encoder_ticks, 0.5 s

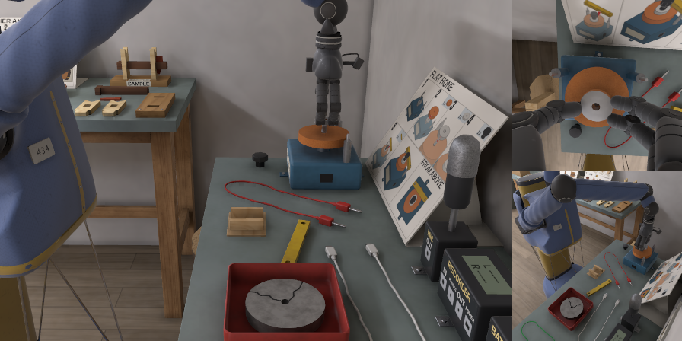R joints 130 -4 -115 80 -70 44 -105, 752 213 147, 0 0 -100, 14 -99 0, 41, tips 0 -34 160, 15 30 160, -15 28 160. Torso joints 466. Base. Camera 773 -1031 538, -14 91 -39, 99 15 0
3531,1998,737,2956,1254,2554,850,41,0,-34,160,15,30,160,-15,28,160,466,0,0,2048

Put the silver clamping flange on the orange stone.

3517,2036,764,2978,1278,2540,869,26,0,-19,152,15,18,157,-15,19,156,466,0,0,2048
